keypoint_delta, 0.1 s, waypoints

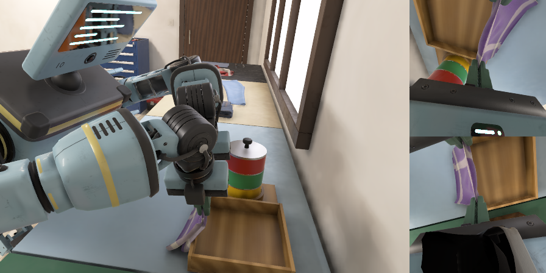R 17 368 456, 17 94 30, 98 -13 -15, 3. L 33 362 563, 20 96 19, -97 17 14, 3. Base. Camera 498, 2 41 91, 100 -5 0

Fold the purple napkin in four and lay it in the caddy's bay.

R565514492494500500503500499 L553518495520499497528492495 B500500500
